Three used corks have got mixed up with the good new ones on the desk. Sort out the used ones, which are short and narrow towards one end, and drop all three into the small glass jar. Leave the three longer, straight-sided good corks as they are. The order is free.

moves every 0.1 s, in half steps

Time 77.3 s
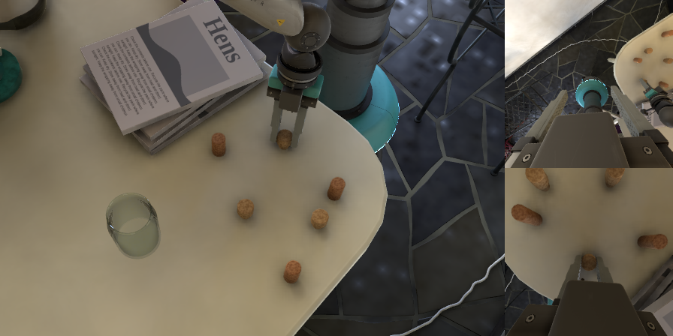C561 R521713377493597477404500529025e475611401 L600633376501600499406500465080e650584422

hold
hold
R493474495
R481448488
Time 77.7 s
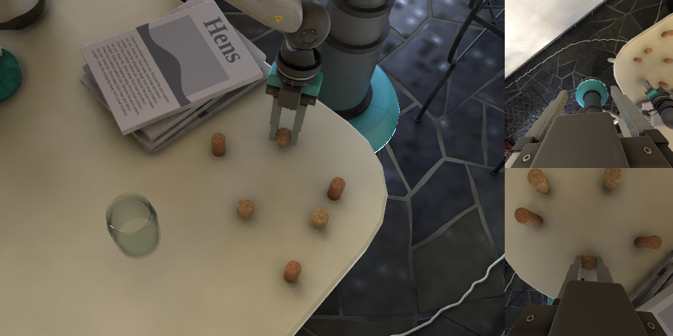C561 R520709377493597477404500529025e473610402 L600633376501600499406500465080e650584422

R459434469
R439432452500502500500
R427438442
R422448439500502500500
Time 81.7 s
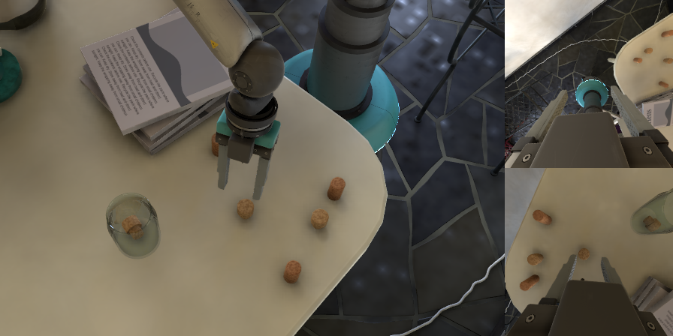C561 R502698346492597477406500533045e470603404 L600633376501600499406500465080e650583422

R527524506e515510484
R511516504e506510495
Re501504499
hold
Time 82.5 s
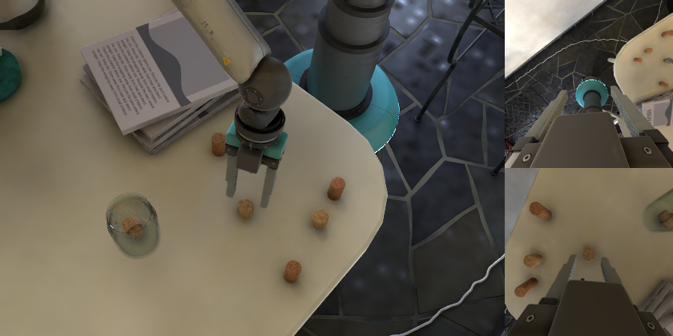C561 R504706346492597477406500533045e474606401 L600633376501600499406500465080e650583422

R495546488
R498536491
R498524494
R497512497
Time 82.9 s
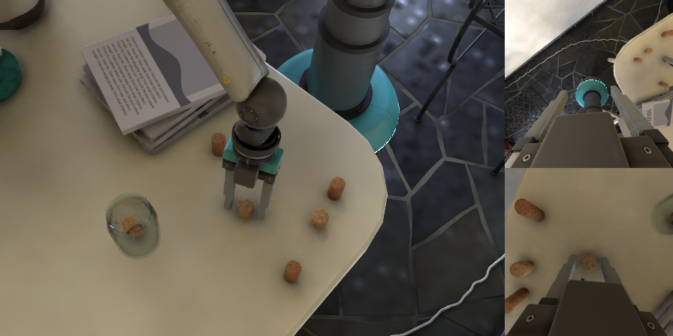C561 R503713344492597477406500533045e477609398 L600633376501600499406500465080e650583422

R500504500
hold
R500500500500500500460
R500500500500500500460
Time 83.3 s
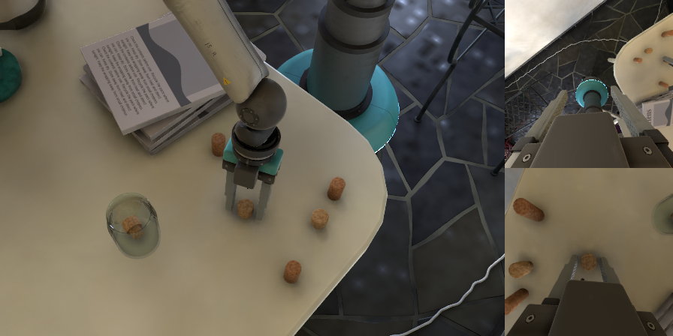C561 R503713344492597477406500533036e478610398 L600633376501600499406500465080e650583422

R500500500500500500460
hold
hold
hold
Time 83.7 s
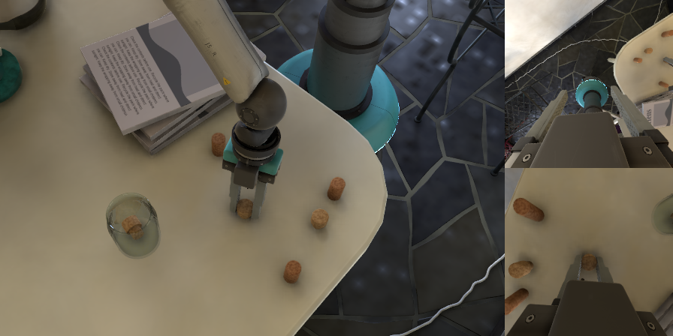C561 R503713344492597477406500533026e478610398 L600633376501600499406500465080e650583422

hold
hold
R497478500
R493454498e484472509
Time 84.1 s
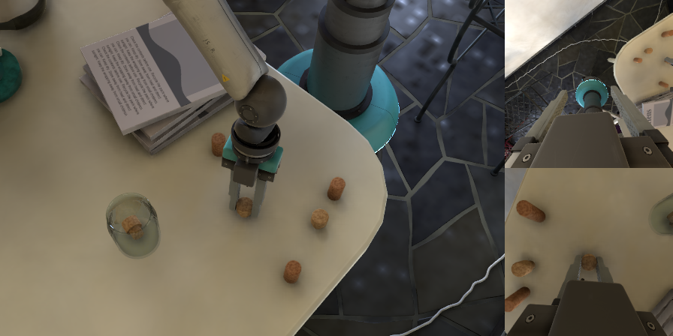C561 R503710344492597477406500533026e477609398 L600633376501600499406500465080e650583422

R478432493e472466522
R461422492
R443424489
R430432484
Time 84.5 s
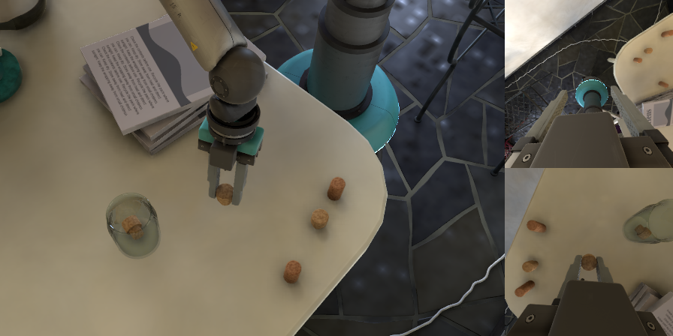C561 R493694342492597477406500533026e469602405 L600633376501600499406500465080e650584422

R422444481
R416454481
R409464479
R408474480
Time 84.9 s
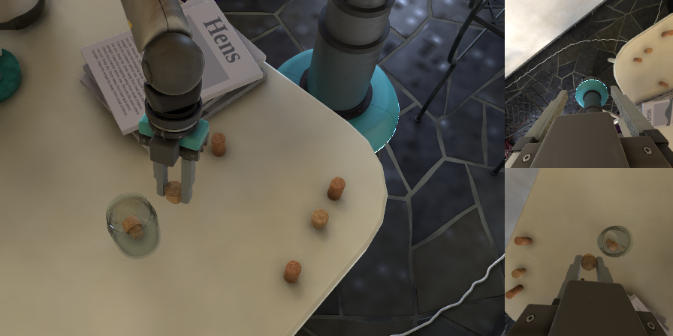C561 R475685338493597477406501533026e465601412 L600633376501600499406500465080e650584422

R412486482
R420498482
R441508485
R464512492
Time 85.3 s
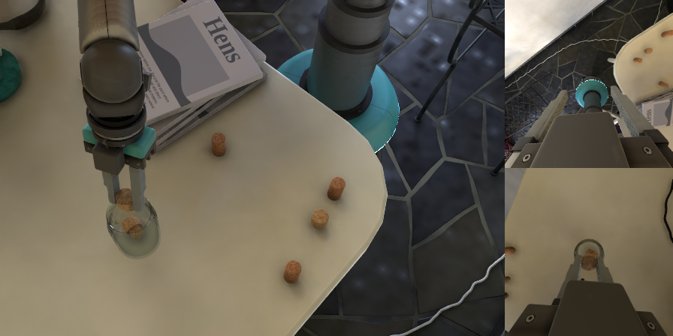C561 R460685335493597478406501533026e465601411 L600633376501600499406500465080e650584422

R483510496
R494504500499500501500
hold
hold
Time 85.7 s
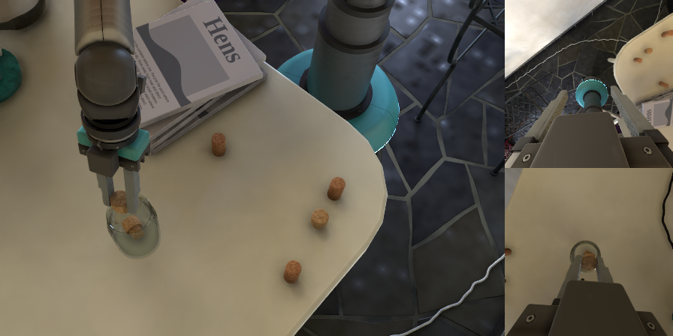C561 R458685335492597477406500533026e465601411 L600633376501600499406500465080e650584422

R500510500
R500520500
R500520500
R501512499500500500519
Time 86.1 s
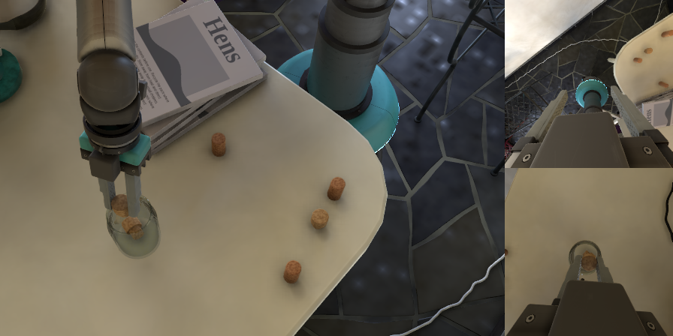C561 R458689335492597477406500533026e466602410 L600633376501600499406500465080e650584422

R503506500
hold
R500500500
hold
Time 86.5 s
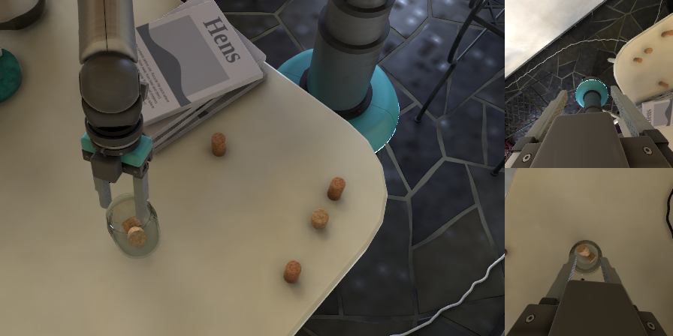C561 R459689335492597477406500533045e466602410 L600633376501600499406500465080e650584422

hold
R521490503500498500500
R548484506
R577486509500496500500
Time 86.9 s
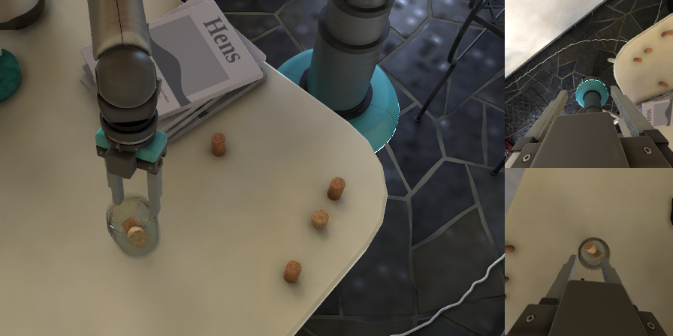C561 R465687336492597477405500532045e465602411 L600633376501600499406500465080e650584422

R596496511500496500500e500490494
R604502512500494500500
R607508512501494499500
R607514515501494499500
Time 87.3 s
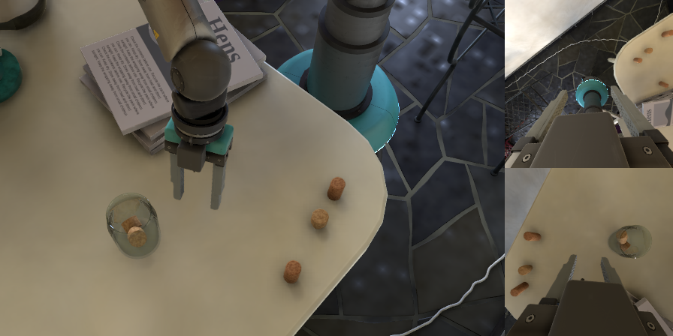C561 R488688338493597477404500528045e467601408 L600633376501600499406500465080e650583422

R605516513501494499500
R605518513500494500500
R605520513500492500500e540502454
R604522512501492499500
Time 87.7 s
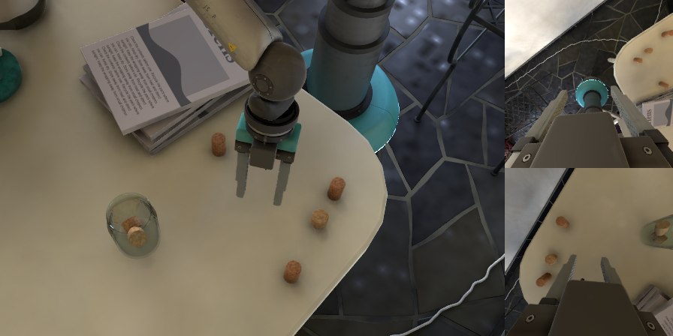C561 R511692341494597476403500523045e474602400 L600633376501600499406500465080e650584422

R603524510501494499500
R596528511500496500500
R586530509500496500500
R562526507
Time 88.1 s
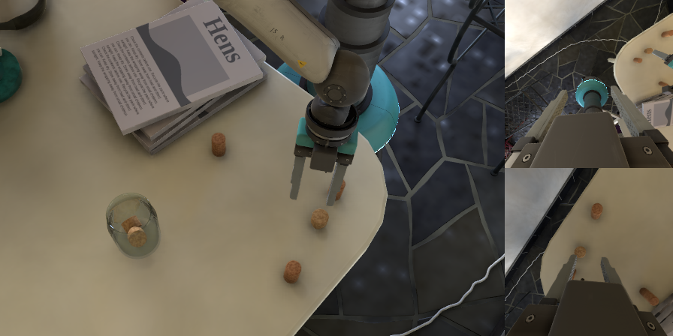C561 R531698343495597476402500519045e485605391 L600633376501600499406500465080e650584422

R540522502
R518512503
R506504500
hold
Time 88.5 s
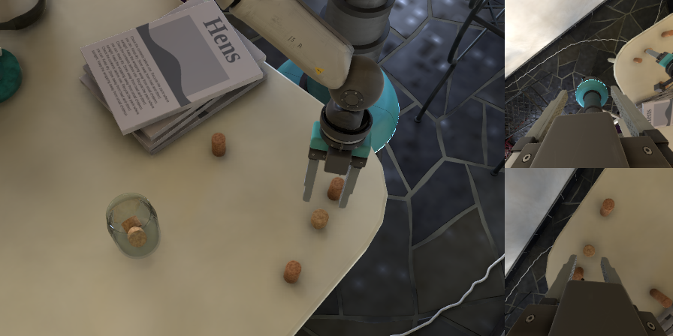C561 R534700343495597476402500520045e489607388 L600633376501600499406500465080e650584422

hold
R498520494e507500496
R498538489
R498546486
